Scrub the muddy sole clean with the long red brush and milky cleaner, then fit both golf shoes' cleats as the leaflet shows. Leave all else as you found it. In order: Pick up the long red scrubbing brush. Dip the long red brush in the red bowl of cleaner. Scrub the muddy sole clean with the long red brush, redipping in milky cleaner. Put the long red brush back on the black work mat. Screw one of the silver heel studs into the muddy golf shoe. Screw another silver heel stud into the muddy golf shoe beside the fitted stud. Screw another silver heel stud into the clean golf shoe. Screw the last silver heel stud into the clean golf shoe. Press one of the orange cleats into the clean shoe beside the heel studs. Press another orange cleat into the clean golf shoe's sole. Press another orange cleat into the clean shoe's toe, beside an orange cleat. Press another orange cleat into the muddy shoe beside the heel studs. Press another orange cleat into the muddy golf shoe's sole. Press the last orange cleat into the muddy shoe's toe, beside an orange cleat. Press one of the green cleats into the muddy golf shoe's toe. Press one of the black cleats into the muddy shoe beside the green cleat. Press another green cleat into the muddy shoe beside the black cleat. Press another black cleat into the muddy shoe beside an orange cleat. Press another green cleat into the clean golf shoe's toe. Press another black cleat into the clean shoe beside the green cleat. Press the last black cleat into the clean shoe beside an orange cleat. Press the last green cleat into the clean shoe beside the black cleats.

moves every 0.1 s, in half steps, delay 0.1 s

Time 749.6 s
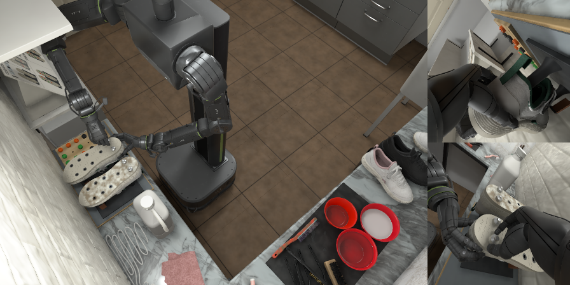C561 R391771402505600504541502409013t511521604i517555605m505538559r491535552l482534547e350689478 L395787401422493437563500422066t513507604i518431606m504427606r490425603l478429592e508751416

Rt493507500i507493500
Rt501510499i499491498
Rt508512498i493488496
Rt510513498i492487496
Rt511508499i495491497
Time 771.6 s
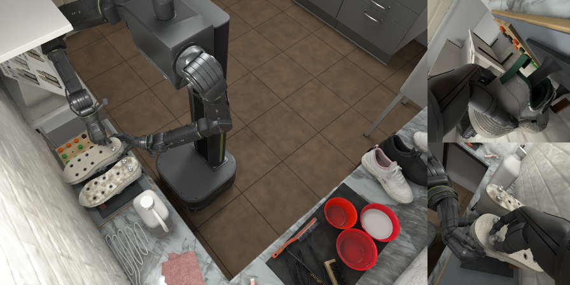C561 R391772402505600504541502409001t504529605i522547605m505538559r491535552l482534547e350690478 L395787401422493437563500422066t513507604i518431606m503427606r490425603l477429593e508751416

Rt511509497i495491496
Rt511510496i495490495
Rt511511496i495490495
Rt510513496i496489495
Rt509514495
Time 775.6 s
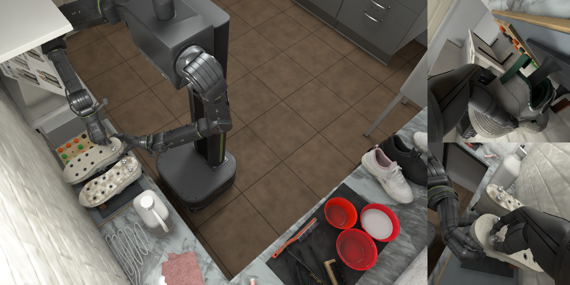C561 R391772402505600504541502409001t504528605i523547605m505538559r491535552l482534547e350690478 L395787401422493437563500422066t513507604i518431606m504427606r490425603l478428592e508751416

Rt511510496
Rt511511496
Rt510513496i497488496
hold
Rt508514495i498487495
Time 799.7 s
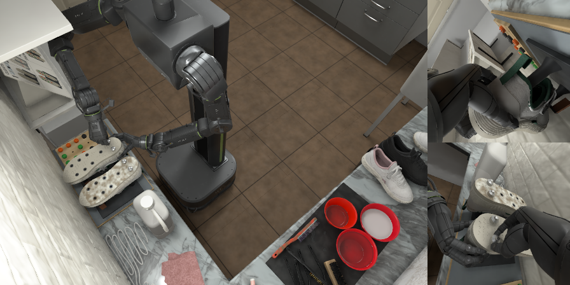C561 R392772402506600504511504401004t508526604i514550605m506537556r492533550l482533545e352700484 L394787401422493437563500422066t514507604i517431606m504427606r490426603l477429592e508751416

R500500500500542504500
R500498500502542504500t512532484m500501498r500501498l500501499e512528502
R500500500502540502500
R500500500500528502500
R500500500t515532484r499501499l500501499
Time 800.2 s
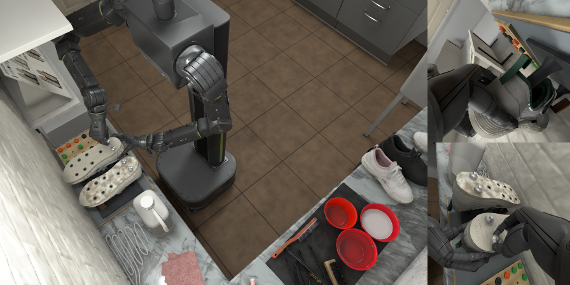C561 R392772402505600504483505402004t506527603i515550605m506538553r492534548l482534544e355706485 L394787401422493437563500422066t513507604i517431606m504427606r490425603l477429592e507750416

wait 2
Rt515531485i504472484r500501500
R500498500t508516495i501486494
R500496500502500500500t499500500i500500501r500499500
Rt500499500i500501500r500499500
R500494500t501498500i500501500
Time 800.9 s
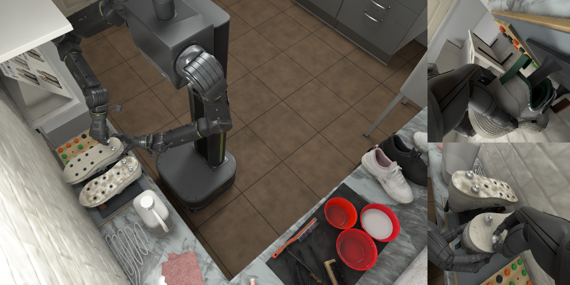C561 R392772402505600504481505402006t505526604i515551606m506538553r492535548l482535543e355706485 L394787401422493437563500422066t513507604i517431606m504427606r490425603l477429592e507750416

R500482500t501498500i500501499
R502468498500498500500t500497499i500502499
R506464494498488500500t503494500i499507499m500499504r500500503l500499501
R510470488498476500500t505497501i499505500m500498506r500499503l500498504
R513482483498466500500t505497501i498504500m500499507r500500506l500499503
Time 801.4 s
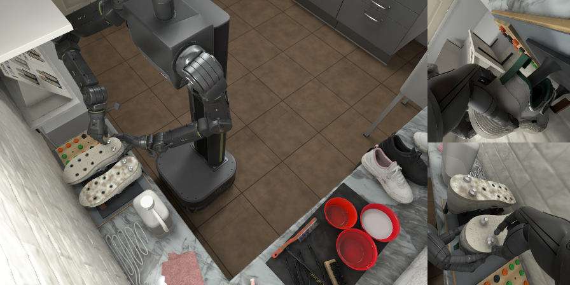C561 R392767402505600504484504401013t507521603i515556605m506537554r492534549l482534544e354703485 L395787401422493437563500422066t514507604i517431606m504427606r490426603l477429592e508750416

R517492479498460498500t504499501m499500505
R519498479498456498500m499501504r500500503l500500501e491470470
R517500479500456498500r500500502l500500501 Lt497467502m500514497l501503500
R517500479500456498500i500500501m500500502r500500502
R517500479498456498500l500500501
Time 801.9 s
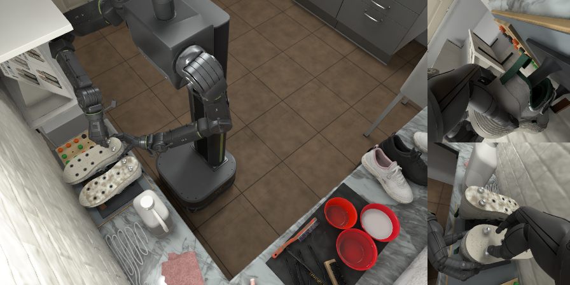C561 R395766398505600504514504401016t512519604i513559605m505537562r492534554l482533547e352697479 L395787401422493437563500422066t514507604i517431606m504427606r490426603l477430592e508750416

R517502481498458498500l500500501
R515506483498462498500l500500501
R512518490498474498500l500500501
R508528494l501499502
R506528500
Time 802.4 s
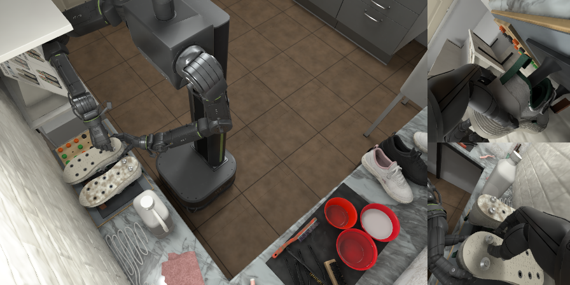C561 R398768394505600505540502408016t512519605i513559606m505536562r492534555l481533548e352694472 L395787401422493437563500422066t514507604i517431606m503427606r490426603l478430592e508750416

R504522502
R504512502
R502506502
hold
hold
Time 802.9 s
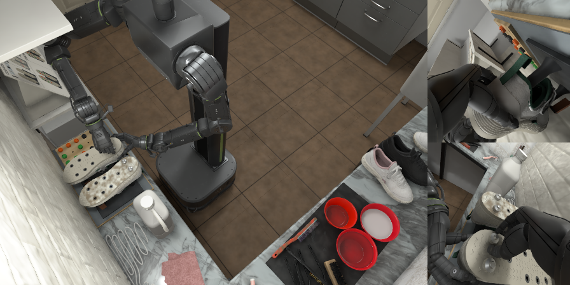C561 R398772394505600504540502408016t512519605i513559606m505536562r492534556l482532550e353696472 L395787401422493437563500422066t514507604i517431606m503427606r490426603l478430592e508750416

hold
R504498500
R506498500t501503500i500496500
Rt501505500i500493500
R506500500t501505500
R504500500t500505500i500493500
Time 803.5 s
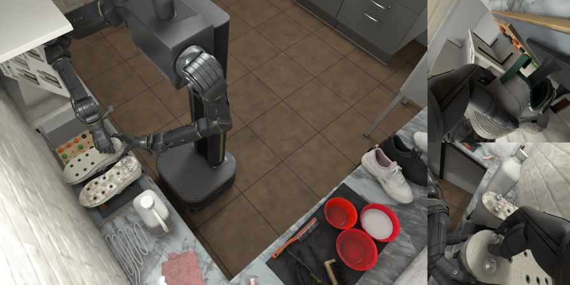C561 R398772394505600504540502408010t513523605i513554606m505536562r492534556l482532550e353696471 L395787401422493437563500422066t514507604i517431606m503427606r490426603l478430592e508750416

Rt500504500i500498499
Rt500502500
Rt501512496i502485495m500500499r500500499l500500499 Lt496467502i500520497l500503501
Rt503523491i505473489m500500497r500500497l500500498
Rt504532484i507466481
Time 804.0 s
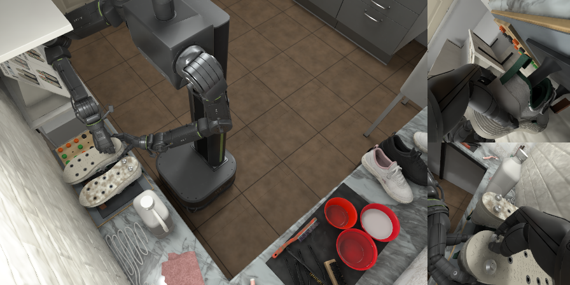C561 R398772394505600504540502408006t513526604i513552606m505537561r492534555l482533549e353696471 L395787401422493437563500422066t514507604i518431606m503427606r490426603l477430592e508750416

R502500502500512502500i507467482m500500497l501500498
R502500502502526502500m500500497r500500498l501501498
R502500502502536502500r500500498
R502498502502542502500m500500497r500500498l500500498 Lt496467502l501502500
R502498500502542504500e511534514
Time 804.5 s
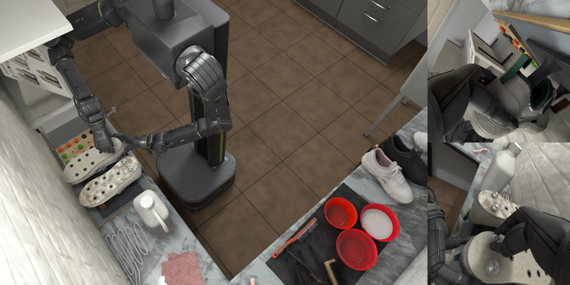C561 R399772394505600504524503403005t510526604i513551606m505537557r492534551l483533546e354701474 L395787401422493437563500422066t513507604i518431606m504427606r490426603l477429592e508750416

R500500500502542504500m500500497r500500498l500500498
R500500500502542502500
R500500500502542502500t509529487i506471485m500500498r500500498
R500500500502542502500t511532484i506469482m500501498r500501498l500501499
R500500502502540504500t512533484i506470483
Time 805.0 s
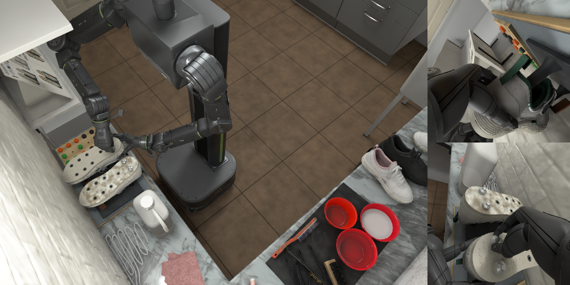C561 R399772394505600504494505400005t507526604i514549605m505537554r492534549l482533544e357708476 L394787401422493438563500422066t513507604i518431606m504427606r490425603l478429592e507750416

R500500502500530502500
R500500502500516502500r500501499l500501499
hold
Rt514533483
Lt498467502r500505500l499504501
hold
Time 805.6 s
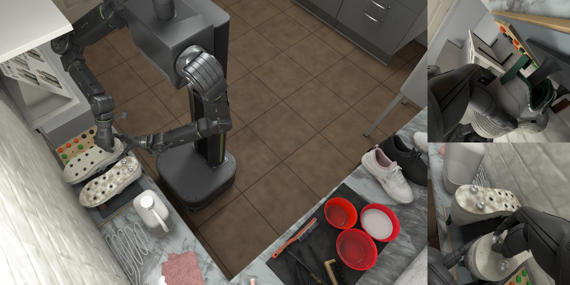C561 R399772394505600504481505402005t507526604i514549605m505538553r492535547l482535543e358711476 L394787401422493438563500422066t512507604i518431606m504427606r490425603l477429592e507750416

Rt508518494i502484493
R500498502t499500500i500499500
Rt500499500i500501500
Rt500499500i500501500
R500490500t501498500i500502500
R500472500t501498500i500502500
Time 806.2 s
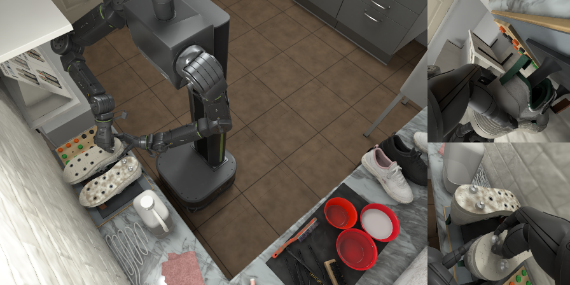C561 R398771394505600504481505402009t506524604i514553606m505538553r492535547l482535543e358711476 L394787401422493438563500422066t512507604i518431606m504427606r490425603l477429592e508750416

R490456508500502500500t502495500i500505499m500500502r500500501l500500501e484472505 Lt499467502l500503500
R473448525500506502500t503495500i499507499m500499505r500499503l500499503e477462527
R448456546500510502500t504497501i499505500m500498506l500498505e474460557
R426472567498516504500t504498500i499504500m500499506r500499506l500499503e479466589
R411488583498520504500m500500505e486468609
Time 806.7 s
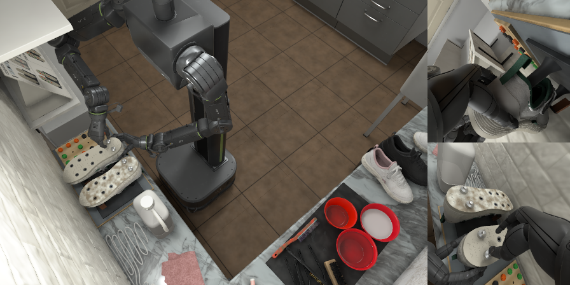C561 R391763400504600503475504403016t510519604i513559605m505536559r492534551l482533547e354704484 L395787401422493438563500422066t513507604i518431606m504427606r490425603l477429592e508751416

R403500592498522506500t502499500l500500501e494468618 Ll501504501
R409520585498520504500e504476608
R421552575498518504500r500500501e511492586
R438584556498514504500l501500503 Ll500502500
R457610540500512504500
